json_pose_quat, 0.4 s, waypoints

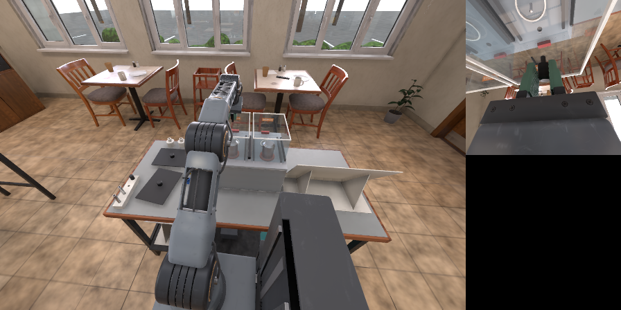R 41 -649 1105, 0 -36 -93, 100 -5 2, 20. Base. Head -83 43. Camera -51 84 1529, 9 -73 -68, -99 -12 0
{"arm": {"position": [0.041, -0.649, 1.105], "rotation": [0.133, 0.713, 0.677, -0.126], "gripper": 0.020}, "base": [0.000, 0.000, 0.000], "head": [-1.451, 0.750]}

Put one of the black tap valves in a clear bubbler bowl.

{"arm": {"position": [0.036, -0.680, 1.018], "rotation": [0.110, 0.770, 0.615, -0.128], "gripper": 0.000}, "base": [0.001, 0.000, 0.000]}
